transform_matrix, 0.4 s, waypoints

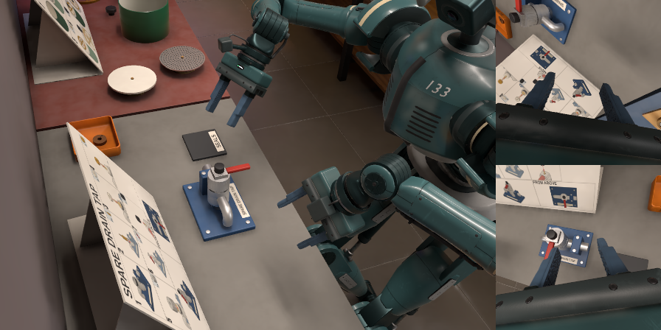R 470 -159 982, 57 27 -78, 43 -90 0, 57. L 437 165 974, 44 -40 -80, -20 83 -52, 70. Base. Camera 776 727 1715, -28 -67 -68, -94 34 6
right matrix: 0.703 0.426 0.570 0.470 0.329 -0.905 0.271 -0.159 0.631 -0.003 -0.776 0.982; gripper: 0.057
left matrix: -0.875 -0.196 0.443 0.437 -0.387 0.832 -0.396 0.165 -0.292 -0.519 -0.804 0.974; gripper: 0.070
base: 0.000 0.000 0.000

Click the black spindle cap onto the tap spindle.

right matrix: 0.726 0.371 0.579 0.460 0.291 -0.929 0.230 -0.200 0.623 0.002 -0.782 1.000; gripper: 0.060
left matrix: -0.876 -0.194 0.441 0.437 -0.383 0.837 -0.392 0.164 -0.293 -0.512 -0.807 0.974
base: 0.000 -0.001 -0.001
